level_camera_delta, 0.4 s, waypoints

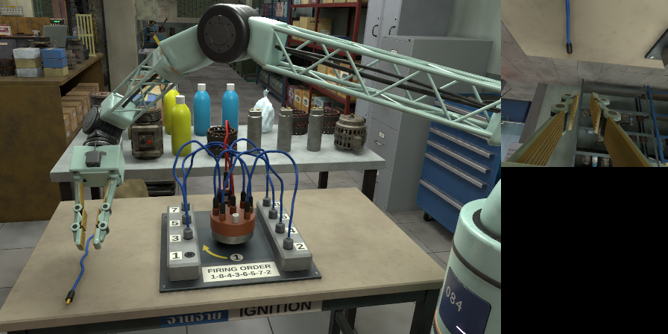R -358 500 837, 12 57 -81, 99 -1 13, 25. Base. Camera 655, 1 35 94, 100 -3 0

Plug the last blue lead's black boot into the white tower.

R449557492499497502500 B500500500
